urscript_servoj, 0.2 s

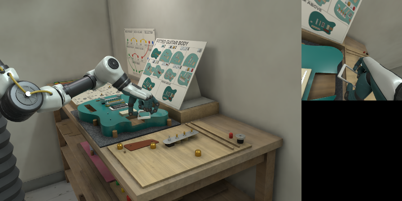R joints 6 31 90 -4 -76 60, 437 -513 915, 0 -5 -100, 54 -84 4, 26, tips 16 19 107, 16 76 108, 6 44 63, -10 43 56, -22 42 51. Torso joints 457. Base. Camera -340 -1070 1272, 79 53 -30, 54 -84 -7
servoj([0.0976, 0.5418, 1.5677, -0.0633, -1.3180, 1.0440])
rq_move(185)
set_thumb([0.016, 0.019, 0.107])
set_index([0.016, 0.076, 0.108])
set_middle([0.006, 0.044, 0.063])
set_ring([-0.010, 0.043, 0.056])
set_little([-0.022, 0.042, 0.051])
set_torso([0.457])
set_base([0.000, 0.000, 0.0000])

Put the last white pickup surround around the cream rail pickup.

servoj([0.1939, 0.4229, 1.5027, -0.2324, -1.4356, 1.1293])
rq_move(226)
set_thumb([0.016, 0.023, 0.106])
set_index([0.017, 0.072, 0.106])
set_ring([-0.010, 0.042, 0.057])
set_little([-0.021, 0.042, 0.051])
set_base([0.000, 0.000, 0.0005])
